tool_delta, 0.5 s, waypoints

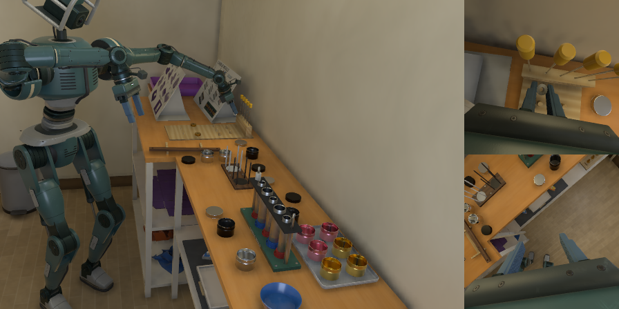R -286 513 1381, 34 94 -7, -19 0 -98, 70. L 83 725 2155, 48 87 12, 23 1 -97, 19. Base. Camera 830, 4 41 91, 100 -9 0

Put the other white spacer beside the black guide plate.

R500500500500500500500 L543535398490500517481 B500500500
